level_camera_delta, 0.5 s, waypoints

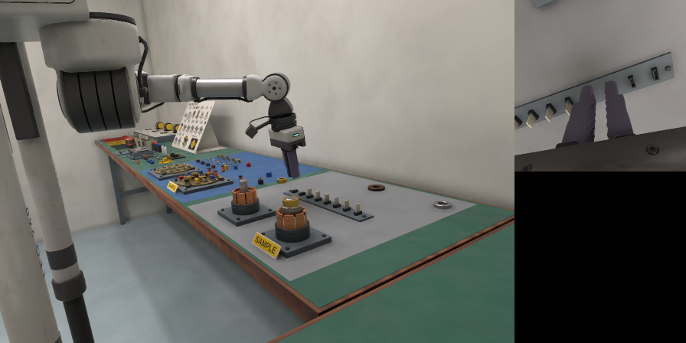R 76 218 886, 13 99 5, -37 0 93, 12. Base. Camera 305, -2 23 97, 100 8 0

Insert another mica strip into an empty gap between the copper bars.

R553532530505482490500 B500500500
